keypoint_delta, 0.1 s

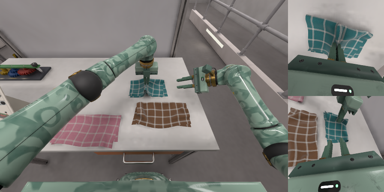R 179 380 376, -78 54 32, 0 -51 86, 24. L 15 430 439, 2 100 0, 100 -2 0, 3. Base. Head 0 52. Camera 1331, 0 79 62, 100 0 0

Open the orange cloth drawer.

R500500500 L500462497504500500495500500 B500500500
